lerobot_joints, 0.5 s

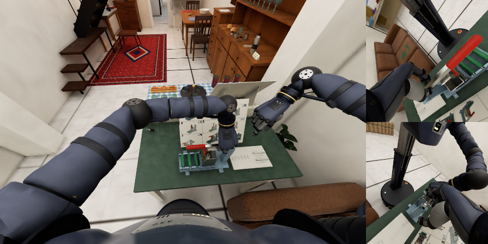R joints 88 71 -91 97 128 -92 -86, 402 -328 1111, -13 -2 -99, -40 92 4, 31, tips 15 15 124, 15 79 126, 6 43 74, -10 40 66, -21 39 59. L joints 77 -12 -93 68 102 -80 -109, 398 -191 1001, 25 -21 -94, 97 -1 26, 6, tips 16 -35 124, 23 -56 125, 7 -56 125, -10 -43 56, -22 -42 51. Torso joints 820. Base. Head -1 52. Camera 126 -2 1525, 62 -1 -78, -2 -100 0
{"right_j1.pos": 87.7, "right_j2.pos": 71.4, "right_j3.pos": -90.9, "right_j4.pos": 97.3, "right_j5.pos": 128.2, "right_j6.pos": -91.9, "right_j7.pos": -85.8, "right_grip.pos": 32, "right_thumb_x.pos": 14.9, "right_thumb_y.pos": 14.8, "right_thumb_z.pos": 124.3, "right_index_x.pos": 15.3, "right_index_y.pos": 78.6, "right_index_z.pos": 125.7, "right_middle_x.pos": 6.4, "right_middle_y.pos": 43.1, "right_middle_z.pos": 73.9, "right_ring_x.pos": -10.0, "right_ring_y.pos": 40.1, "right_ring_z.pos": 66.2, "right_little_x.pos": -21.1, "right_little_y.pos": 39.2, "right_little_z.pos": 59.4, "left_j1.pos": 76.8, "left_j2.pos": -12.2, "left_j3.pos": -93.1, "left_j4.pos": 67.7, "left_j5.pos": 102.1, "left_j6.pos": -79.6, "left_j7.pos": -108.6, "left_grip.pos": 7, "left_thumb_x.pos": 15.9, "left_thumb_y.pos": -34.5, "left_thumb_z.pos": 123.7, "left_index_x.pos": 23.4, "left_index_y.pos": -56.4, "left_index_z.pos": 125.5, "left_middle_x.pos": 7.0, "left_middle_y.pos": -55.5, "left_middle_z.pos": 124.8, "left_ring_x.pos": -9.7, "left_ring_y.pos": -43.0, "left_ring_z.pos": 55.8, "left_little_x.pos": -21.8, "left_little_y.pos": -41.6, "left_little_z.pos": 51.2, "t1.pos": 820.4, "forward.pos": 0.0, "left.pos": 0.0, "turn_left.pos": 0.0, "pan.pos": -1.0, "tilt.pos": 51.6}

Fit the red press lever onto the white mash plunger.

{"right_j1.pos": 87.7, "right_j2.pos": 71.4, "right_j3.pos": -90.8, "right_j4.pos": 97.4, "right_j5.pos": 128.2, "right_j6.pos": -91.8, "right_j7.pos": -85.9, "right_grip.pos": 33, "right_thumb_x.pos": 15.0, "right_thumb_y.pos": 14.8, "right_thumb_z.pos": 124.3, "right_index_x.pos": 15.3, "right_index_y.pos": 78.6, "right_index_z.pos": 125.6, "right_middle_x.pos": 6.5, "right_middle_y.pos": 43.3, "right_middle_z.pos": 73.3, "right_ring_x.pos": -10.0, "right_ring_y.pos": 40.1, "right_ring_z.pos": 66.3, "right_little_x.pos": -21.6, "right_little_y.pos": 39.2, "right_little_z.pos": 59.3, "left_j1.pos": 72.7, "left_j2.pos": -15.1, "left_j3.pos": -89.6, "left_j4.pos": 53.6, "left_j5.pos": 108.9, "left_j6.pos": -86.8, "left_j7.pos": -118.5, "left_grip.pos": 0, "left_thumb_x.pos": 15.0, "left_thumb_y.pos": -55.7, "left_thumb_z.pos": 116.6, "left_index_x.pos": 21.2, "left_index_y.pos": -45.4, "left_index_z.pos": 121.4, "left_middle_x.pos": 5.9, "left_middle_y.pos": -46.0, "left_middle_z.pos": 120.2, "left_ring_x.pos": -9.8, "left_ring_y.pos": -43.2, "left_ring_z.pos": 55.6, "left_little_x.pos": -21.5, "left_little_y.pos": -41.6, "left_little_z.pos": 51.2, "t1.pos": 820.5, "forward.pos": 0.1, "left.pos": -0.1, "turn_left.pos": 0.0, "pan.pos": -1.0, "tilt.pos": 51.6}
